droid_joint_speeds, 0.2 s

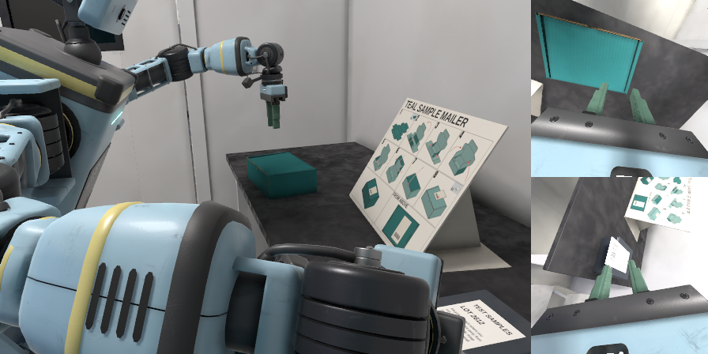R joints 116 86 -95 61 -27 71 4, 508 -607 977, 59 63 -51, 34 38 86, 30. L joints 140 47 -107 79 -76 91 36, 583 345 1007, 1 -1 -100, -9 100 -1, 40. Torso joints 387. Base. Camera 302 -916 1235, 18 94 -30, 98 -21 -5

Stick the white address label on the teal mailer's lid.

[-0.76, -0.22, -0.18, -0.40, 1.61, 0.05, -1.18, 0.73, 0.00, 0.00, 0.00, 0.00, 0.00, 0.00, -0.01, 0.63, 0.000, 0.000, 0.000, 0.00]
